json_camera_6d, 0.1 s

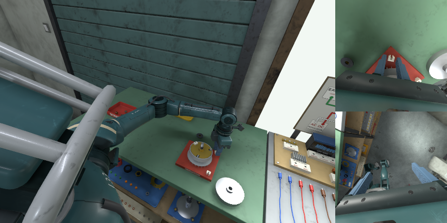R 193 335 83, -4 81 58, 17 58 -80, 110. L 238 188 770, -5 82 58, 2 58 -82, 27. Base. Camera 633, 4 -81 -58
{"right": {"position": [0.193, 0.335, 0.083], "rotation": [0.984, -0.065, 0.167, 0.174, 0.579, -0.797], "gripper": 0.110}, "left": {"position": [0.238, 0.188, 0.770], "rotation": [0.998, 0.029, 0.047, 0.021, 0.578, -0.815], "gripper": 0.027}, "base": [0.000, 0.000, 0.000]}

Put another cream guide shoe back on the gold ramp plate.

{"right": {"position": [0.193, 0.335, 0.082], "rotation": [0.984, -0.066, 0.167, 0.174, 0.578, -0.797], "gripper": 0.110}, "left": {"position": [0.238, 0.193, 0.773], "rotation": [0.999, 0.028, 0.045, 0.021, 0.578, -0.816], "gripper": 0.027}, "base": [0.000, 0.000, 0.000]}
